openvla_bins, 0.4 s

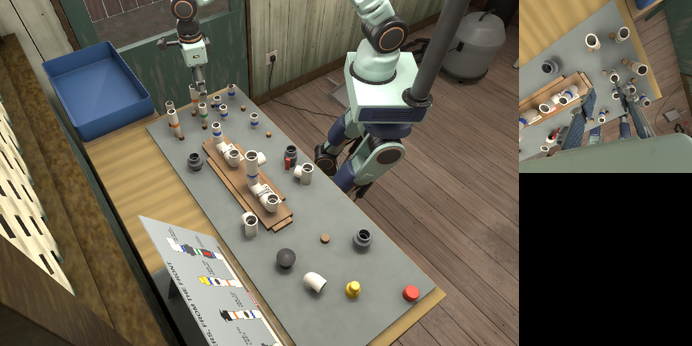R -186 -262 1154, 2 61 79, -33 -74 58, 46. Base. Camera 926, -1 -61 -79

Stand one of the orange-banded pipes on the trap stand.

100 83 165 128 128 128 86 128 128 128
